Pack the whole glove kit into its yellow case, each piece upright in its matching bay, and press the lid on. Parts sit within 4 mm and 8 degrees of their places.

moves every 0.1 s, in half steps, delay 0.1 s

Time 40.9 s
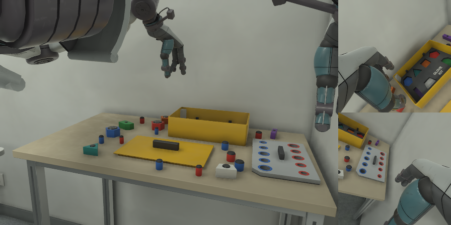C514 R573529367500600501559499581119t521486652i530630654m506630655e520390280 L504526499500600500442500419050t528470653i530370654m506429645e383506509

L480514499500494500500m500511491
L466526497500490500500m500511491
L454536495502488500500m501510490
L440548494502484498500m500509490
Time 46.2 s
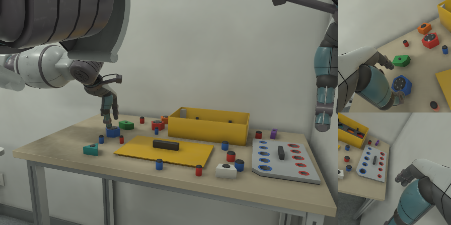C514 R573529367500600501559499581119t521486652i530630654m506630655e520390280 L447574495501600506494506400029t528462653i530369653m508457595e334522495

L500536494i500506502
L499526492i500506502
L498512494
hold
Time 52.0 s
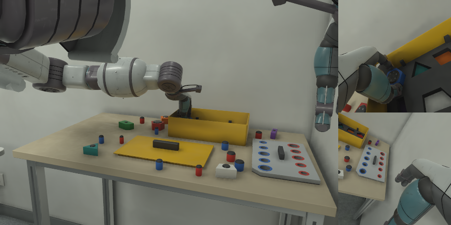C514 R573529367500600501559499581119t521486652i530630654m506630655e520390280 L519579519505599516477517404006t530443650i530377654m508457595e394532501

Lt499509503i500503501
Lt499511503
Lt499511503
Lt499511503i499503501
Lt500511503
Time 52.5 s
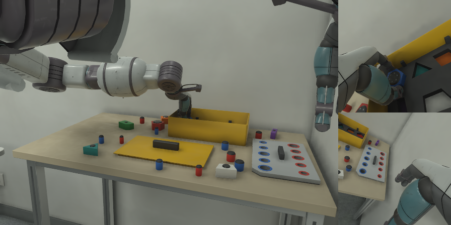C514 R573529367500600501559499581119t521486652i530630654m506630655e520390280 L519578520505599516477517404012t530450652i530379654m508457595e394532502

L500506498t500511502
Lt500510502i500503501
Lt500509502
Lt500510502i501502501
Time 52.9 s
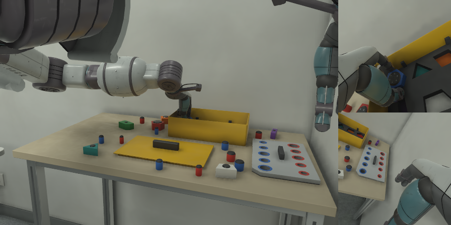C514 R573529367500600501559499581119t521486652i530630654m506630655e520390280 L519578520506599516477517404016t530454653i529379655m508457595e394532502

Li501500500
Li501498500
Lt500509502i500496499
L500508498t499510502i500492498
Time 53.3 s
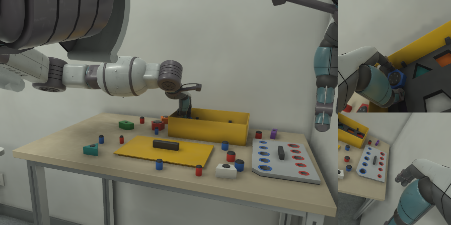C514 R573529367500600501559499581119t521486652i530630654m506630655e520390280 L519578520506599516477517404019t530457653i530379655m508457595e394532502

L500500498t500511502i499492498
L500488498i499495499
L500470500t500508502i499495499e502482506
L500454502t499498500i500496498e501476508
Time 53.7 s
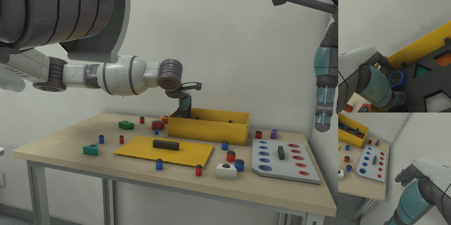C514 R573529367500600501559499581119t521486652i530630654m506630655e520390280 L519576519505599516477517404031t530466655i530372654m508457595e395531502

L500442502t498492499i501493497e503472510
L500440500t498492498e505476508
L500450500t499494498e504478506
L500466500t499497499i501493497e504484504
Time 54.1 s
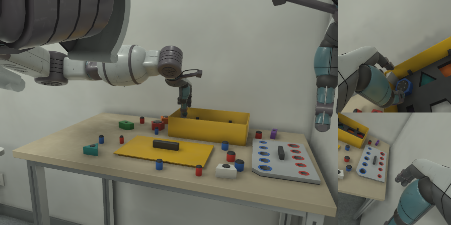C514 R573529367500600501559499581119t521486652i530630654m506630655e520390280 L519566519505599516477517404026t528460654i530371654m508457595e395526504

L500484500t498499500i500498499e502490504
Li500499500
L500500500i499500500
Lt499499500i500501500
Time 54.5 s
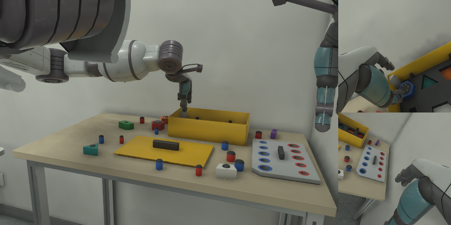C514 R573529367500600501559499581119t521486652i530630654m506630655e520390280 L519562519505599516477517404024t526458653i530371654m508457595e396524504

L500498500t496518501i500523503m500493526
L496490496500504500500t495520500i500531502m498453559
L489482491500508500500m498452553
L475480482500518502500i500514498
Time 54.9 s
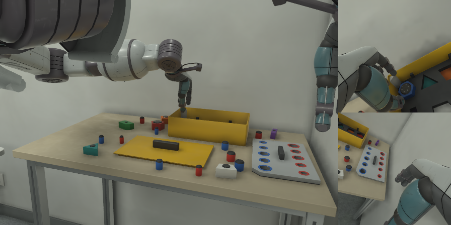C514 R573529367500600501559499581119t521486652i530630654m506630655e520390280 L518561519505599516476517404031t523470654i530392657m507447627e395524504

L466484471498526504500m500485505
L457490465498534504500
L453496460500538504500e421482506
L451500460500538506500
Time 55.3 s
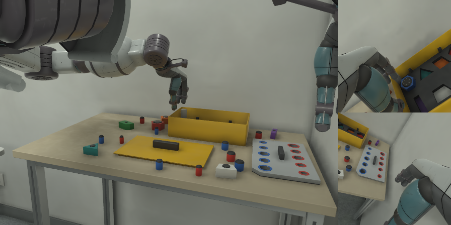C514 R573529367500600501559499581119t521486652i530630654m506630655e520390280 L511557513506599515456516412051t521477653i530406655m506407654e385522506

L451502460500538506500
L451506458498538506500
L451506458498538504500
L451506460500538504500e426484493
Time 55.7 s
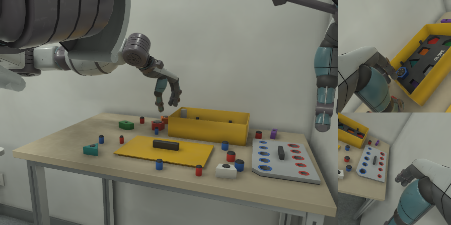C514 R573529367500600501559499581119t521486652i530630654m506630655e520390280 L501558504506599514433514427051t521477653i530406655m506407654e369518506

L451508460500540504500e427480491
L451508460500540504500e429478489
L451508458500538504500e431480487
L451508458502538504500e433480485
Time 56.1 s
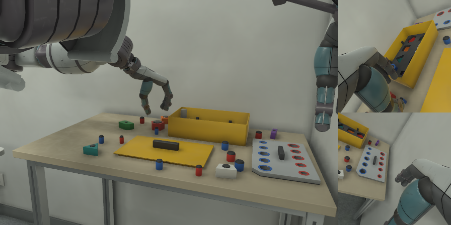C514 R573529367500600501559499581119t521486652i530630654m506630655e520390280 L491559496507599513415513449051t521477653i530406655m506407654e354515504

L451510460502538504500e433476485
L451512460502538504500e437478483
L451512460502538504500
L451512460502540504500
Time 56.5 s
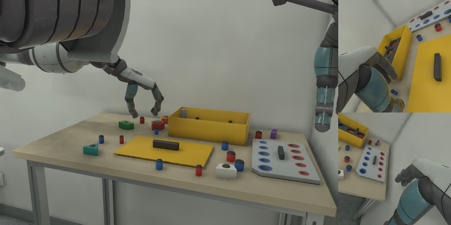C514 R573529367500600501559499581119t521486652i530630654m506630655e520390280 L480561487507599514404511474051t521477653i530406655m506407654e341511501

L451512460502540504500
L451512460502538504500
L451512460502538504500
L451512460502538504500
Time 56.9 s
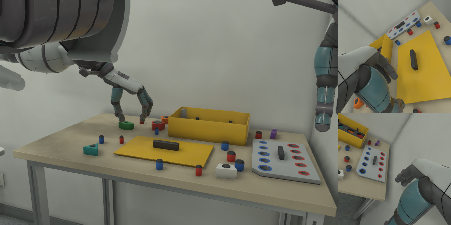C514 R573529367500600501559499581119t521486652i530630654m506630655e520390280 L470563479509599515400508502051t521477653i530406655m506407654e329507497

L451514460502538502500
L451514460504538502500
L451514460504538502500
L451514460504540502500
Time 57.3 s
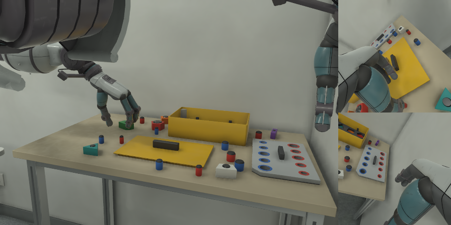C514 R573529367500600501559499581119t521486652i530630654m506630655e520390280 L460566470511598516405506530051t521477653i530406655m506407654e320504492

L451516460504540502500e467482482
L451516460504538502500e469484482
L451514462502538500500e471486480
L455514463502536500500
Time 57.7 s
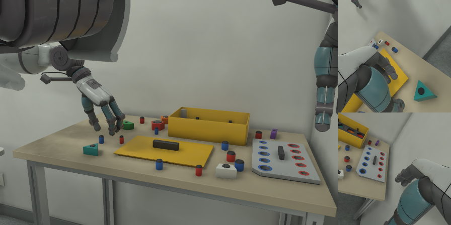C514 R573529367500600501559499581119t521486652i530630654m506630655e520390280 L450569462515598516417504555051t521477653i530406655m506407654e312500488

L458512467502532500500
L468510476502524502500
L479508484502518502500
L491504491
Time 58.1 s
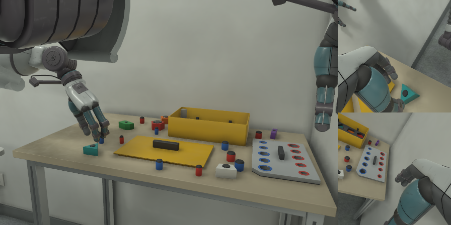C514 R573529367500600501559499581119t521486652i530630654m506630655e520390280 L442571455519597514430503571051t521477653i530406655m506407654e307499484

L496502498
hold
hold
L500512502
L502526504
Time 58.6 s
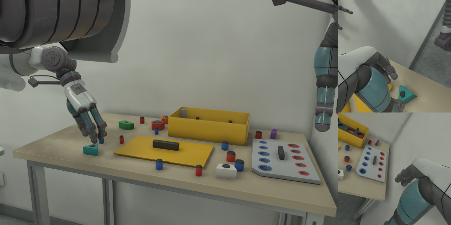C514 R573529367500600501559499581119t521486652i530630654m506630655e520390280 L442571455518597514432502573051t521477653i530406655m506407654e307499484

L502538504
L500542502500502500500
L498538500
L500528500
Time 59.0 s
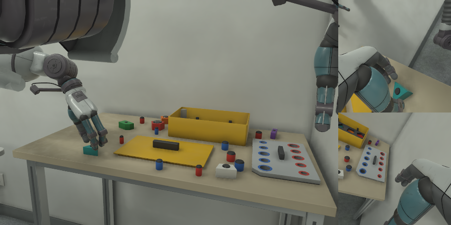C514 R573529367500600501559499581119t521486652i530630654m506630655e520390280 L442578455518597514432502573051t521477653i530406655m506407654e308501484

L500516500
hold
hold
hold
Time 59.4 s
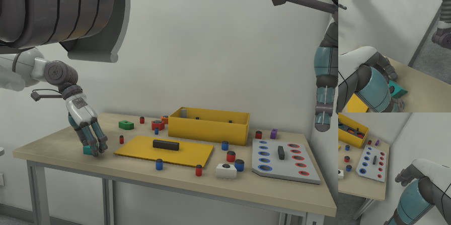C514 R573529367500600501559499581119t521486652i530630654m506630655e520390280 L442582455518597514432502574051t521477653i530406655m506407654e309503484

Lt500496500i500504500m500503500
Lt500494500i500505500m500505500
Li500505500
Lt500496500i500505500m500505500
Lt500497500i500505500m500504500
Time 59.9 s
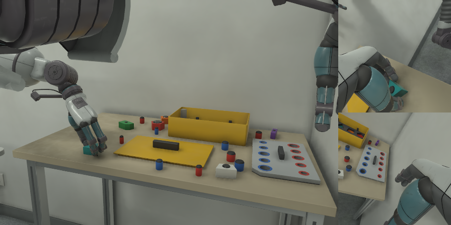C514 R573529367500600501559499581119t521486652i530630654m506630655e520390280 L442582455518597514432502574040t521472653i530411655m506411654e309503484

Lt500497500i500505500m500505500
Lt500496500i500505500m500505500
Lt501500500i500505500m500505500
Lt500501500i500506500m500499500
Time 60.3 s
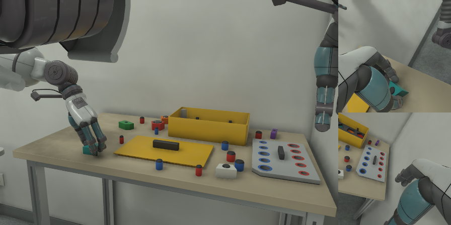C514 R573529367500600501559499581119t521486652i530630654m506630655e520390280 L442582455518597514432502574033t521470653i530417655m506417655e309503484

Lt500497500i500502500m500500499
Lt500492499i500502499m500501500
Lt501490498i500502498m500503499
L500494500
